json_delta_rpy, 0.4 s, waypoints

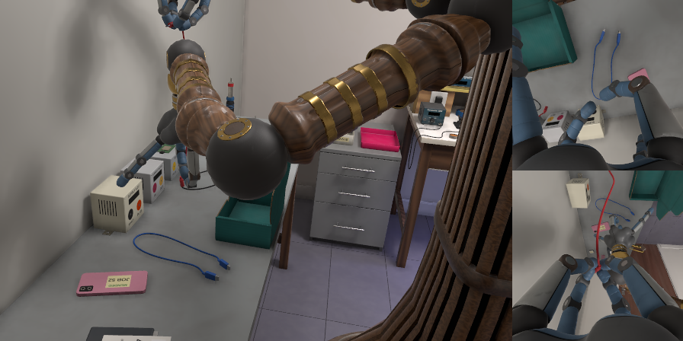R 673 -4 1338, 15 42 -90, -69 69 20, 7, tips 0 -12 178, 12 5 178, -3 14 178, -14 -6 178. L 617 113 996, 0 -1 -100, -50 87 -1, 17, tips 0 18 163, 146 0 157, 0 -18 163, -146 0 157. Base. Camera 330 1024 1465, 13 -90 -42, -99 -16 5

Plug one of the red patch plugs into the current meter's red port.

{"right": {"position": {"x": -1.0, "y": -1.4, "z": -0.8}, "rotation": {"roll": 0.1, "pitch": -0.1, "yaw": -0.1}, "grip": 0.00, "thumb": {"thumb_x": 0.0, "thumb_y": 19.9, "thumb_z": -13.2}, "index": {"index_x": -31.8, "index_y": -4.9, "index_z": -22.7}, "middle": {"middle_x": 3.8, "middle_y": -30.7, "middle_z": -21.7}, "ring": {"ring_x": 31.3, "ring_y": 5.9, "ring_z": -22.2}}, "left": {"position": {"x": -0.1, "y": -0.6, "z": 0.2}, "thumb": {"thumb_x": 0.0, "thumb_y": 0.2, "thumb_z": 0.0}, "index": {"index_x": -0.3, "index_y": 0.0, "index_z": 0.5}, "middle": {"middle_x": 0.0, "middle_y": -0.1, "middle_z": -0.1}}}
